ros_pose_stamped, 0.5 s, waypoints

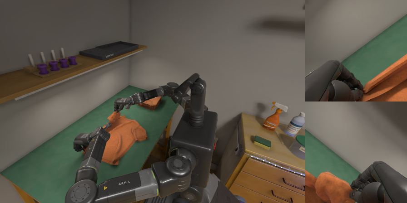R 610 -160 107, 34 2 -94, 94 6 34, 0, tips 15 41 124, 22 53 127, 2 50 125, -13 47 122, -28 49 109. L 608 171 53, 24 1 -97, -97 -7 -24, 0, tips 15 -40 125, 22 -51 126, 2 -48 126, -13 -47 122, -28 -49 109. Base. Camera 39 596 776, 31 -79 -52, -91 -41 8
right_pose: {position: {x: 0.6100, y: -0.1598, z: 0.1073}, orientation: {x: 0.675, y: 0.718, z: 0.124, w: 0.120}}
right_gripper: {position: 0.0000}
right_thumb: {thumb_x: 0.0149, thumb_y: 0.0413, thumb_z: 0.1244}
right_index: {index_x: 0.0224, index_y: 0.0535, index_z: 0.1266}
right_middle: {middle_x: 0.0016, middle_y: 0.0496, middle_z: 0.1251}
right_ring: {ring_x: -0.0126, ring_y: 0.0473, ring_z: 0.1218}
right_little: {little_x: -0.0281, little_y: 0.0486, little_z: 0.1094}
left_pose: {position: {x: 0.6077, y: 0.1709, z: 0.0526}, orientation: {x: -0.725, y: 0.678, z: -0.082, w: 0.087}}
left_gripper: {position: 0.0000}
left_thumb: {thumb_x: 0.0151, thumb_y: -0.0399, thumb_z: 0.1251}
left_index: {index_x: 0.0218, index_y: -0.0512, index_z: 0.1260}
left_middle: {middle_x: 0.0019, middle_y: -0.0482, middle_z: 0.1260}
left_ring: {ring_x: -0.0127, ring_y: -0.0465, ring_z: 0.1216}
left_little: {little_x: -0.0279, little_y: -0.0492, little_z: 0.1088}
base: {forward: 0.0000, left: 0.0000, turn_left: 0.000}

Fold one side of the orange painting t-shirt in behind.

right_pose: {position: {x: 0.5592, y: -0.1629, z: 0.0767}, orientation: {x: 0.695, y: 0.695, z: 0.130, w: 0.131}}
right_thumb: {thumb_x: 0.0206, thumb_y: 0.0815, thumb_z: 0.1007}
right_index: {index_x: 0.0175, index_y: 0.0256, index_z: 0.1124}
right_middle: {middle_x: 0.0047, middle_y: 0.0388, middle_z: 0.1190}
right_little: {little_x: -0.0280, little_y: 0.0486, little_z: 0.1094}
left_pose: {position: {x: 0.5899, y: 0.1689, z: 0.0439}, orientation: {x: -0.723, y: 0.672, z: -0.110, w: 0.115}}
left_thumb: {thumb_x: 0.0206, thumb_y: -0.0820, thumb_z: 0.1008}
left_index: {index_x: 0.0179, index_y: -0.0250, index_z: 0.1128}
left_middle: {middle_x: 0.0057, middle_y: -0.0368, middle_z: 0.1193}
